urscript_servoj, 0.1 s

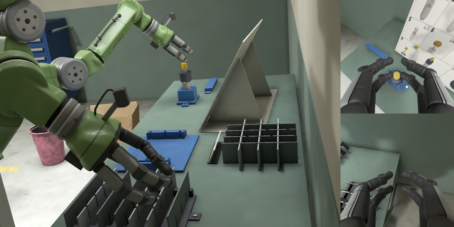R joints 23 -20 84 63 59 -107 96, 599 -303 167, 69 16 -71, 23 -97 0, 17, tips 18 -16 146, 18 17 146, -18 17 146, -18 -17 146. L joints 57 -20 91 54 46 -99 102, 440 619 175, 58 39 -71, 56 -83 0, 16, tips 18 15 147, 18 -16 146, -18 -16 147, -18 15 147. Torso joints 643. Base. Camera 798 -843 469, -27 91 -32, 96 25 -12
servoj([0.4026, -0.3528, 1.4746, 1.0958, 1.0266, -1.8683, 1.6709]) # right
rq_move(220) # right
set_thumb([0.018, -0.016, 0.146]) # right
set_index([0.018, 0.017, 0.146]) # right
set_middle([-0.018, 0.017, 0.146]) # right
set_ring([-0.018, -0.017, 0.146]) # right
servoj([0.9882, -0.3422, 1.5836, 0.9354, 0.8069, -1.7292, 1.7748]) # left
rq_move(223) # left
set_thumb([0.018, 0.015, 0.147]) # left
set_index([0.018, -0.016, 0.146]) # left
set_middle([-0.018, -0.016, 0.147]) # left
set_ring([-0.018, 0.015, 0.147]) # left
set_torso([0.643])
set_base([0.000, 0.000, 0.0000])

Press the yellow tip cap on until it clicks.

servoj([0.4025, -0.3519, 1.4739, 1.0949, 1.0263, -1.8679, 1.6704]) # right
set_thumb([0.018, -0.017, 0.146]) # right
rq_move(241) # left
set_thumb([0.018, 0.010, 0.147]) # left
set_index([0.018, -0.011, 0.146]) # left
set_middle([-0.018, -0.011, 0.147]) # left
set_ring([-0.018, 0.009, 0.147]) # left
set_base([0.000, 0.000, -0.0003])
